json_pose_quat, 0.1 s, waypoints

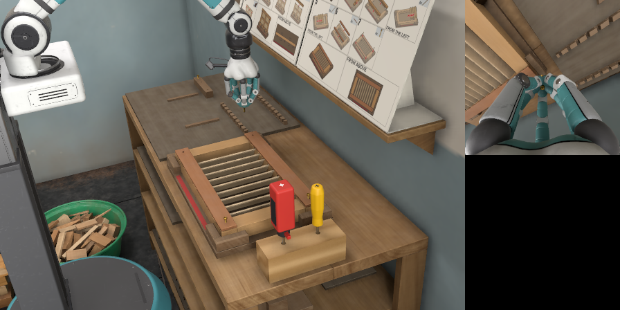R 622 -65 149, 0 0 -100, 100 0 0, 0, tips 0 -8 145, 7 -2 146, 4 6 145, -4 6 146, -7 -2 145. Base. Camera 104 -1552 882, 26 82 -50, 94 -34 -8
{"arm": {"position": [0.622, -0.065, 0.149], "rotation": [0.000, 0.706, 0.709, 0.002], "gripper": 0.000, "thumb": [0.000, -0.008, 0.145], "index": [0.007, -0.002, 0.146], "middle": [0.004, 0.006, 0.145], "ring": [-0.004, 0.006, 0.146], "little": [-0.007, -0.002, 0.145]}, "base": [0.000, 0.000, 0.000]}

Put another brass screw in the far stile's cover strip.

{"arm": {"position": [0.622, -0.111, 0.136], "rotation": [0.002, 0.706, 0.708, -0.001], "thumb": [0.000, 0.001, 0.141], "index": [-0.007, 0.003, 0.136], "middle": [-0.003, -0.004, 0.137], "ring": [0.005, -0.007, 0.136], "little": [0.006, 0.002, 0.137]}}
